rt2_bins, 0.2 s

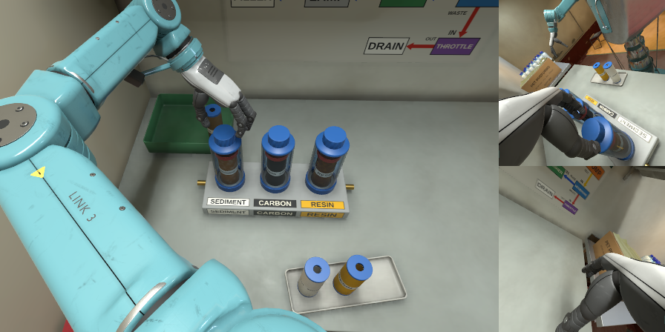R 460 -105 258, 0 0 -100, 100 0 0, 96, tips 15 -12 123, 21 106 124, 4 106 125. L 379 524 238, 0 0 -100, -24 97 0, 57, tips 16 -11 124, 21 -83 125, 4 -83 125. Base. Camera 71 256 671, 48 32 -82, 53 -85 -2

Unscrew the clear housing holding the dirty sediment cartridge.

0 128 128 128 128 128 128 0 128 128 128 128 128 128 128 128 128 129 128 115 128 128 128 134 128 122 128 128 130 128 128 128 128 128 128 128
